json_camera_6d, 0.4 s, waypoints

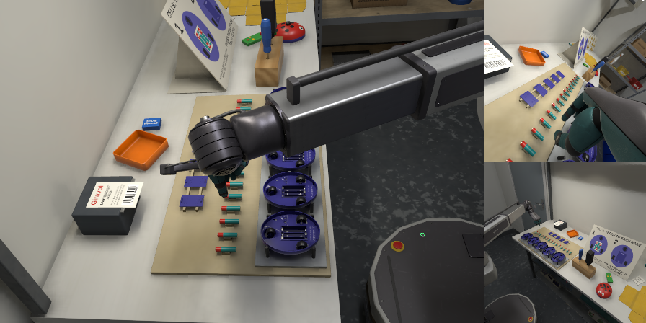R -37 46 868, 10 72 69, -2 -69 72, 6, tips 15 30 122, 15 65 122, 6 37 87, -8 31 78, -18 32 71. Base. Camera 778, -10 -72 -69
{"arm": {"position": [-0.037, 0.046, 0.868], "rotation": [-0.994, 0.093, 0.055, -0.025, -0.692, 0.721], "gripper": 0.006, "thumb": [0.015, 0.030, 0.122], "index": [0.015, 0.065, 0.122], "middle": [0.006, 0.037, 0.087], "ring": [-0.008, 0.031, 0.078], "little": [-0.018, 0.032, 0.071]}, "base": [0.000, 0.000, 0.000]}

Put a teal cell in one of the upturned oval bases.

{"arm": {"position": [-0.039, 0.098, 0.930], "rotation": [-0.992, 0.005, 0.127, 0.087, -0.701, 0.708], "gripper": 0.006, "thumb": [0.015, 0.029, 0.122], "index": [0.015, 0.065, 0.123], "middle": [0.006, 0.036, 0.087], "ring": [-0.009, 0.031, 0.078], "little": [-0.018, 0.033, 0.071]}, "base": [0.000, 0.000, 0.000]}
